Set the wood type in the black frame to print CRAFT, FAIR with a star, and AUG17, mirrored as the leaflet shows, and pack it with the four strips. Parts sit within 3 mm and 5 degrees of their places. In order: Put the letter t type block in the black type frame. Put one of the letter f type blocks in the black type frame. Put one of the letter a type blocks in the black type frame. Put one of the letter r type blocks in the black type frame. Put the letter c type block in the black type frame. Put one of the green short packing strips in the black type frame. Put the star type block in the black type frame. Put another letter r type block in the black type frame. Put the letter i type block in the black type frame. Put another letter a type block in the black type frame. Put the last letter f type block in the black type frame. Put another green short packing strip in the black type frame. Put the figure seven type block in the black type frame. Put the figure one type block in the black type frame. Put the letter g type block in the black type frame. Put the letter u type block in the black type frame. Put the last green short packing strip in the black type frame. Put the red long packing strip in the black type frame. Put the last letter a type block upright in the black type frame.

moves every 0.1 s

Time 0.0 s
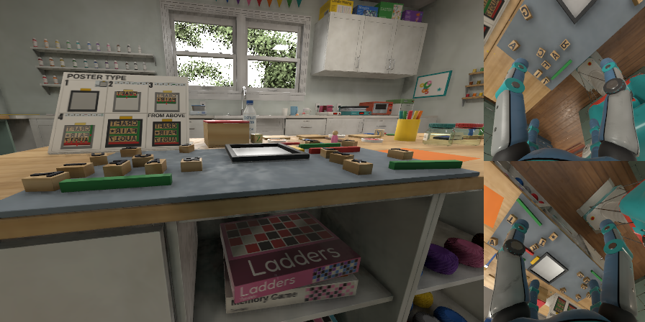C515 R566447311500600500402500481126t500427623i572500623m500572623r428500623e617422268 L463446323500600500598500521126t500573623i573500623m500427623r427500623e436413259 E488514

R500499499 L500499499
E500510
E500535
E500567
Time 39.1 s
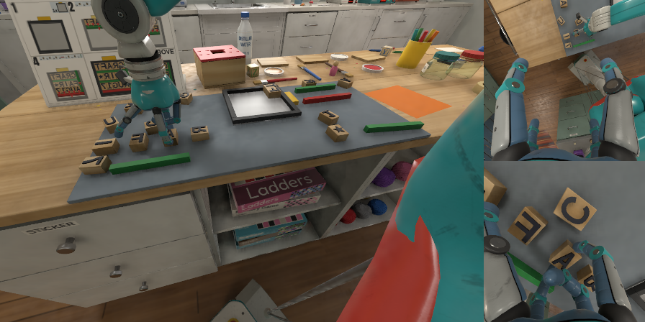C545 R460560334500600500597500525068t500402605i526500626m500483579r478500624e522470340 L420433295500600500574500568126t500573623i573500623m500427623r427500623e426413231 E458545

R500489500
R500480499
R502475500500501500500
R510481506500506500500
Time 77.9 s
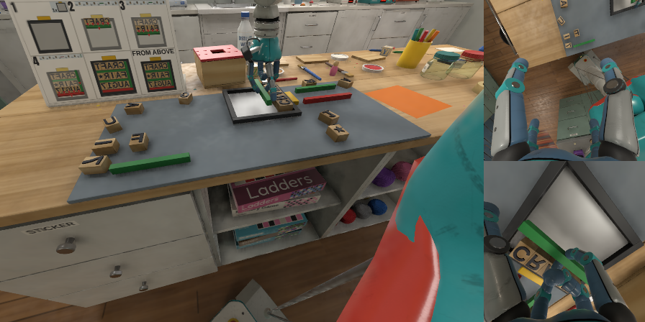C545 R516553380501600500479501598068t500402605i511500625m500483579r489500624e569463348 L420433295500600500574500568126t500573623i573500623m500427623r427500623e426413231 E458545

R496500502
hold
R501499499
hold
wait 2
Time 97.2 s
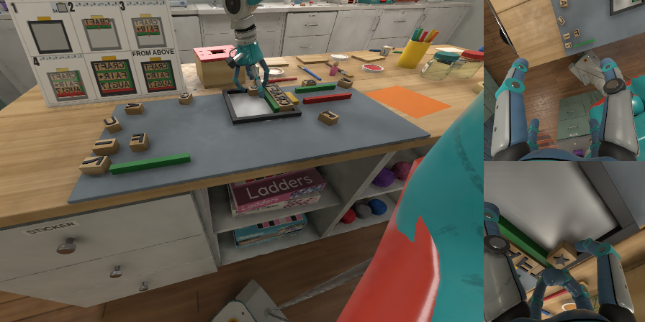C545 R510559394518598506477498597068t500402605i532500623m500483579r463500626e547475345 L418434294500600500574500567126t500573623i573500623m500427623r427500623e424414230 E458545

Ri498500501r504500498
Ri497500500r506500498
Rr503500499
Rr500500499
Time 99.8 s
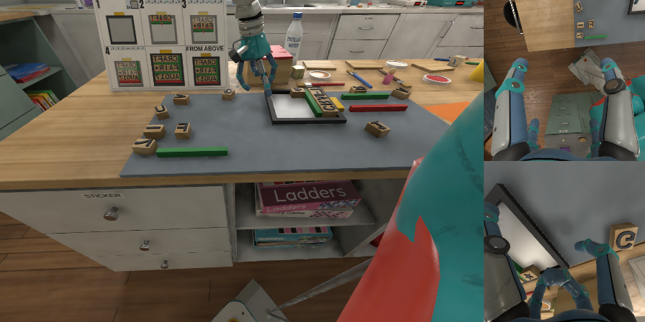C545 R507552384517598507474498596068t500402605i530500623m500483579r466500623e557463349 L415434293500600499572500569126t500573623i573500623m500427623r427500623e423414232 E458545

R500499499 B499510566
B499513559
B500515549
B500517537
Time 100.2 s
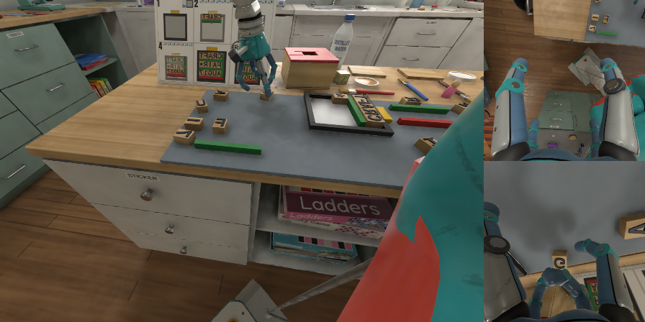C545 R509553383517598507474498597068t500402605i530500623m500483579r466500623e557464349 L417435293500600500572500569126t500573623i573500623m500427623r427500623e425414231 E458545

B500519521
R503498499
L503497499
R502498499
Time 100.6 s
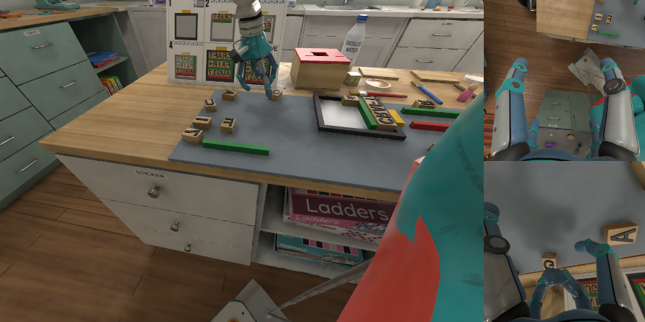C545 R512553383517598506476498597068t500402605i530500623m500483579r466500623e557464349 L419435294500600500573500568126t500573623i573500623m500427623r427500623e425414231 E458545

hold
hold
hold
hold
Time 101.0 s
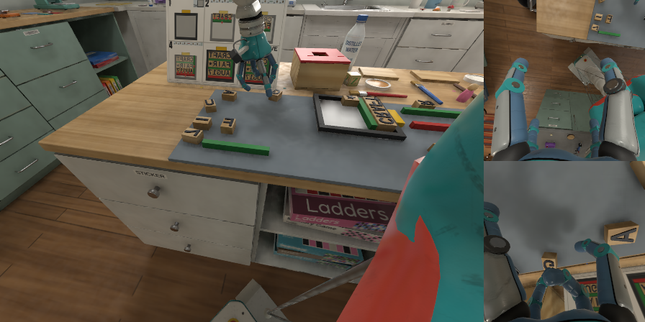C545 R512553383517598506476498597068t500402605i530500623m500483579r466500623e558464349 L419435294500600500573500568126t500573623i573500623m500427623r427500623e426414231 E458545

hold
hold
hold
B500500500
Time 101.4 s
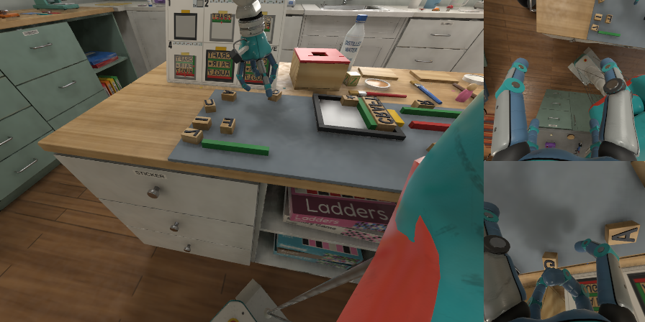C545 R512553383517598506476498597068t500402605i530500623m500483579r466500623e558464349 L419435294500600500573500568126t500573623i573500623m500427623r427500623e426414231 E458545

Re505509500
Re509517500
R501499499e511521499
Re508520499 L501498498
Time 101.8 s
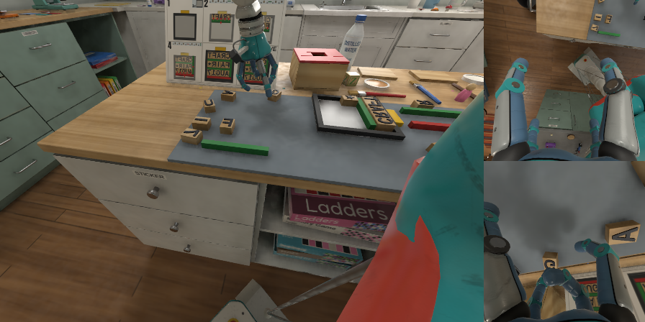C545 R512553383517598506476498597068t500402605i530500623m500483579r466500623e561470349 L419435294500600500573500568126t500573623i573500623m500427623r427500623e426414231 E458545

R499499500e507519498
Re505520498
Re506520497
Re506522496
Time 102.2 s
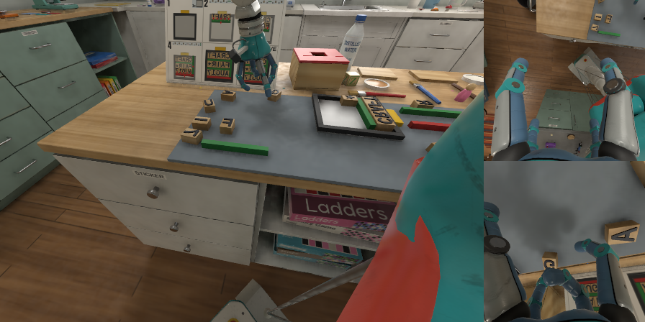C545 R512553383518598506476498597068t500402605i530500623m500483579r466500623e564479348 L419435294500600500573500568126t500573623i573500623m500427623r427500623e425414231 E458545

Re504521496
Re502520496
Re502521495
Re501522494
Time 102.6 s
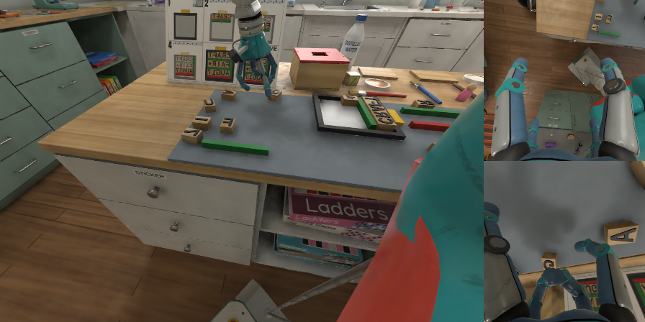C545 R512553383518598506476498597068t500402605i530500623m500483579r466500623e565488346 L419435294500600500573500568126t500573623i573500623m500427623r427500623e426414231 E458545

R501498499e500523493
Re500522492
R502499499e499522492 L501499500
R505499499e501517493
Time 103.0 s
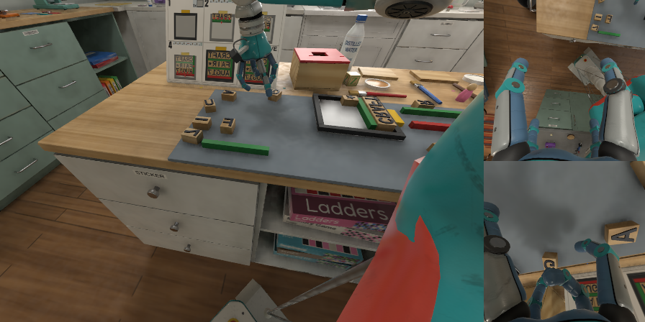C545 R512553383518598506476498597068t500402605i530500623m500483579r466500623e565498343 L419435294500600500573500568126t500573623i573500623m500427623r427500623e426414231 E458545

R509499499500501501500
R521498498500502501500
R538498496500504501500
R551498495499506502500
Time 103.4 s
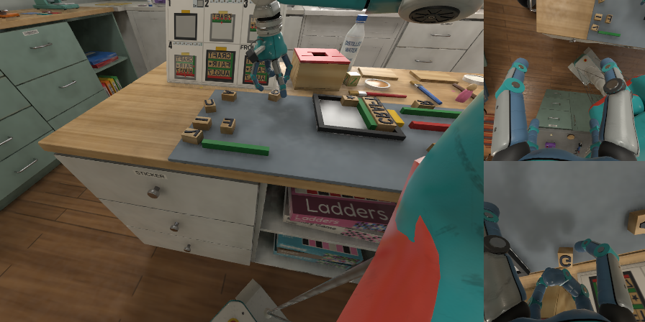C545 R525553382516599505480498598068t500402605i530500623m500483579r466500623e575499341 L419435295500600499573500568126t500573623i573500623m500427623r427500623e426414231 E458545

R558499494499507503500
R560499493499507503500
R561499493499507503500e551485480
R561499494499507503500e547482478
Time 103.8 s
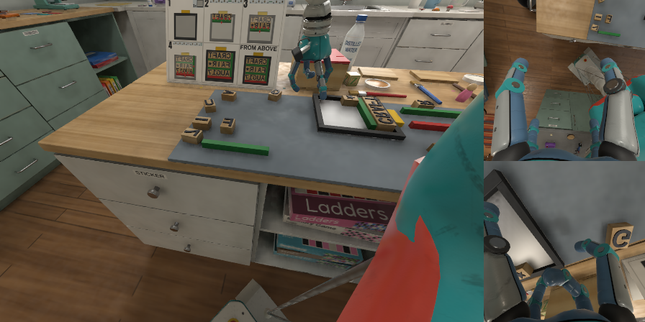C545 R551553379512599502491499600068t500402605i530500623m500483579r466500623e598493334 L419435294500600500573500568126t500573623i573500623m500427623r427500623e426414231 E458545

R561499494500507502500e543477477
R561498494500507502500
R561499493499507503500
R561499494499507503500
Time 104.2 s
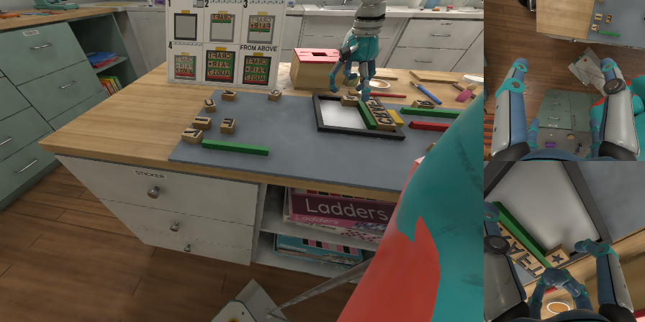C545 R578553375508600501502499600068t500402605i530500623m500483579r466500623e615480321 L418434294500600499574500567126t500573623i573500623m500427623r427500623e425414231 E458545

R562499494500508502500e525475476
R562499493500508502500e522482476
R562500493500507503500e520488476
R562500493500507502500e517496477
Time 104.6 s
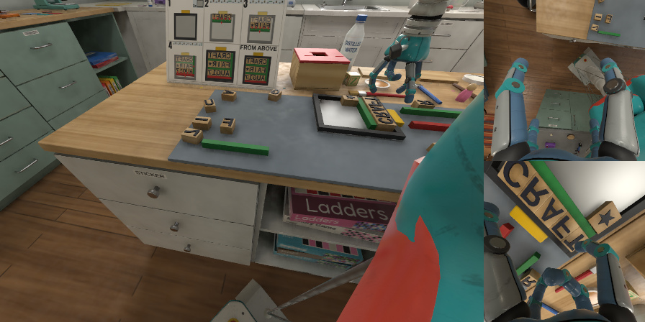C545 R605553375504600500513499599068t500402605i530500623m500483579r466500623e626472313 L419435295500600500573500568126t500573623i573500623m500427623r427500623e426414231 E458545

R562500493500507502500e516506475
R559499493500507502500e513510478
R554500494500506502500 Le500501500
R540500496500504501500
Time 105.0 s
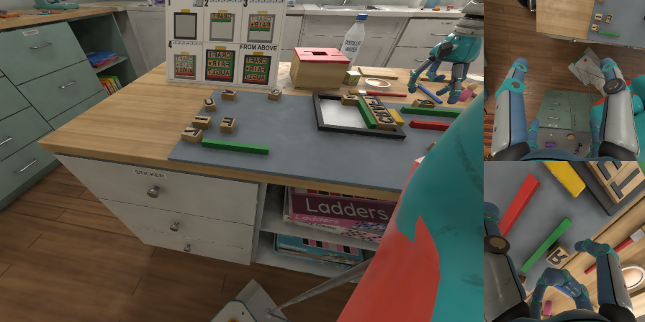C545 R629553372500600500522500598068t500402605i530500623m500483579r466500623e631475304 L419434294500600500573500568126t500573623i573500623m500427623r427500623e426414231 E458545

R522499497500503500500
R510499498
hold
R500499500500500500500
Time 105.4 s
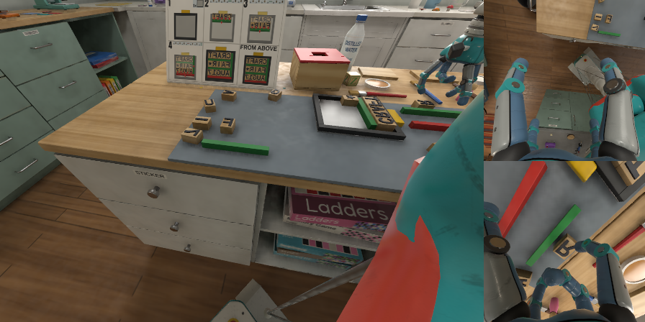C545 R633553372500600500524500597068t500402605i530500623m500483579r466500623e632476303 L419435294500600500573500568126t500573623i573500623m500427623r427500623e426414231 E458545

hold
R500499499
hold
hold
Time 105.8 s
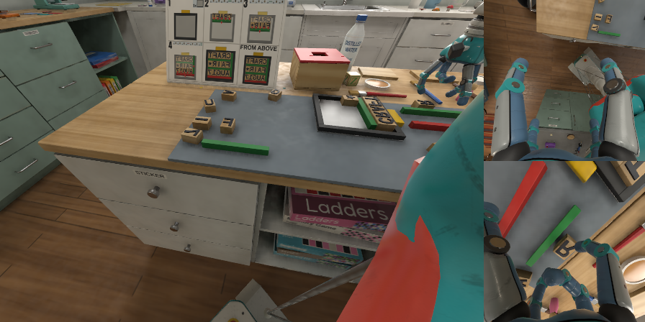C545 R633553372500600500524500597068t500402605i530500623m500483579r466500623e632476303 L419435294500600500573500568126t500573623i573500623m500427623r427500623e426414231 E458545

R500499500
R500500500500499500500
R500503500500497500500
R500508500500497500500
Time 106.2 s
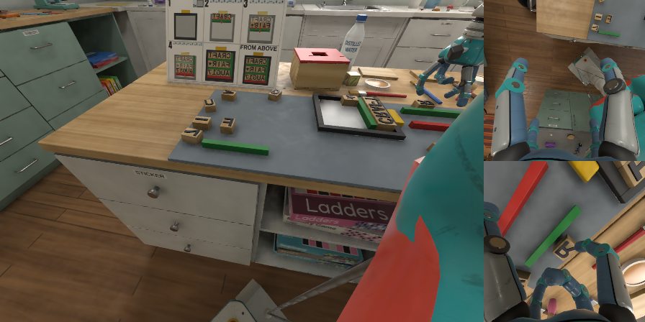C545 R633554372500600500521500598068t500402605i530500623m500483579r466500623e632476303 L419435294500600500573500568126t500573623i573500623m500427623r427500623e426414231 E458545

R499512500500498500500
R500514500
R500514500
R500509500
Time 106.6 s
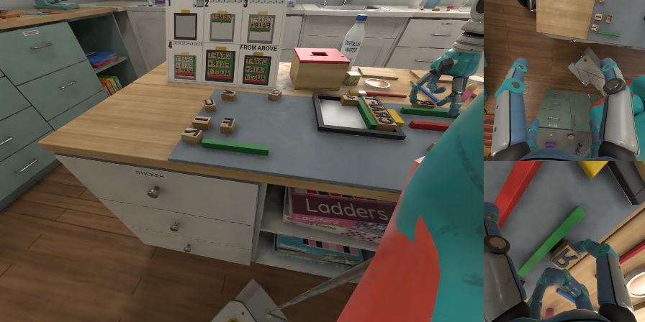C545 R633561372500600500520500598068t500402605i530500623m500483579r466500623e630480304 L419435294500600500573500568126t500573623i573500623m500427623r427500623e426414231 E458545

R500504500
hold
hold
R501499499
hold
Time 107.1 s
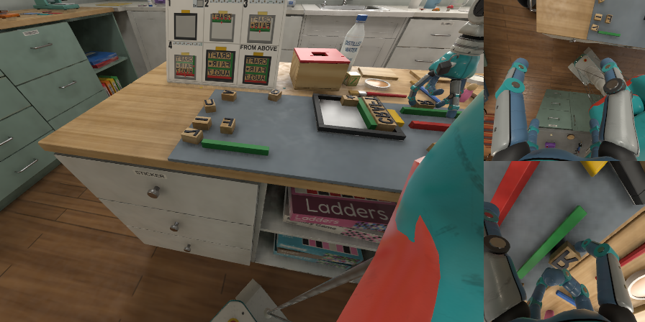C545 R633561372500600500520500598068t500402605i530500623m500483579r466500623e630481305 L419435294500600500573500568126t500573623i573500623m500427623r427500623e426414231 E458545

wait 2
Ri490500500r512500501
hold
Rr512500500
Ri495500499r510500498
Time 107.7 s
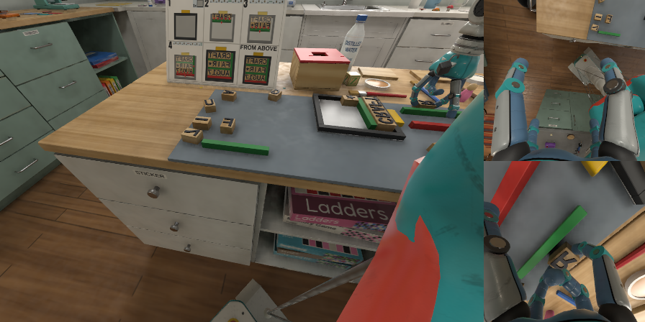C545 R633561372500600500520500598068t500402605i524500624m500483579r473500625e630481305 L419435294500600500573500568126t500573623i573500623m500427623r427500623e426414231 E458545

Ri492500498r514500497
Ri489500496
Ri485500495
Ri482500493r512500496
Ri481500492
hold
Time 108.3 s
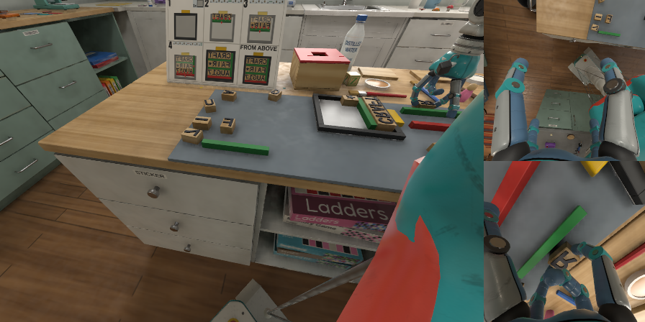C545 R633561372500600500520500598068t500402605i523500624m500483579r474500626e630481305 L419435294500600500573500568126t500573623i573500623m500427623r427500623e426414231 E458545

hold
R501495499
R501489499
R500481500
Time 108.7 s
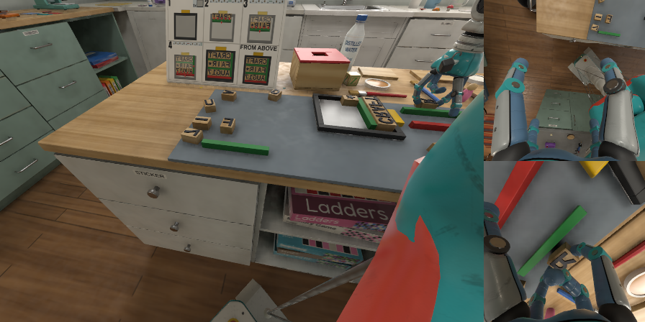C545 R633559372500600500520500598068t500402605i521500624m500483579r472500626e631479304 L419435294500600500573500568126t500573623i573500623m500427623r427500623e426414231 E458545

R498476500
R490481500
R481490499500499499500
R466495499499500497500
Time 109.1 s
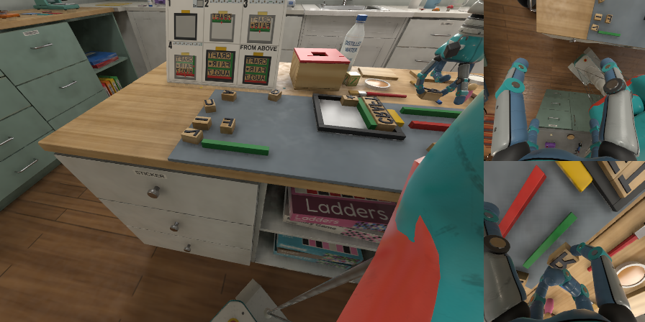C545 R629552372501600500519500598068t500402605i521500624m500483579r472500626e632474304 L419435294500600500573500568126t500573623i573500623m500427623r427500623e426414231 E458545

R452498498499500496500
R444499498499500496500
R442499498499500497500e489496520
R442498498499500497500e485499521
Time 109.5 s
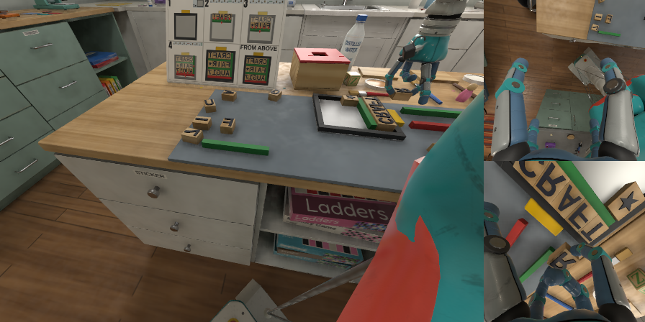C545 R605552371507600499520500598068t500402605i521500624m500483579r472500626e628470310 L419435294500600500573500568126t500573623i573500623m500427623r427500623e426414231 E458545

R442498498499500496500e483502525
R446499498499500496500e482509523 Le501502501
R454499498499500497500e484517518
R470499499e488514513
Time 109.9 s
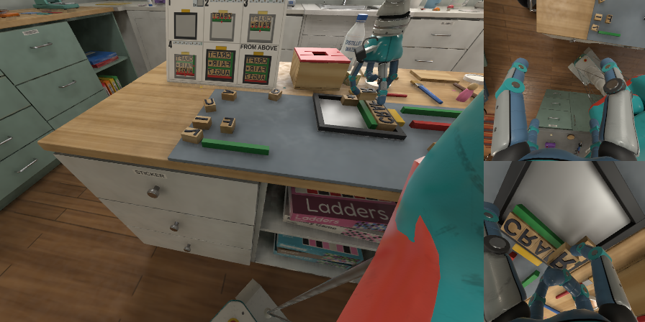C545 R582552370513599497520500598068t500402605i521500624m500483579r472500626e620473320 L419434295500600500573500568126t500573623i573500623m500427623r427500623e426414231 E458545

R484499499e494507506
R494499499e498503502
Re500502500
hold
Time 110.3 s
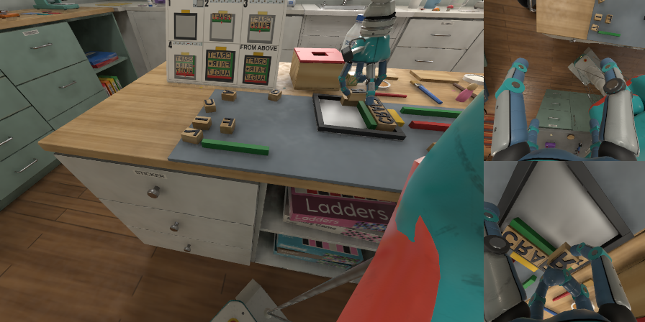C545 R578552370513599497520500598068t500402605i521500624m500483579r472500626e618476322 L419435294500600500573500568126t500573623i573500623m500427623r427500623e426415231 E458545

hold
hold
R500499500500499498500
R499500501499499496500
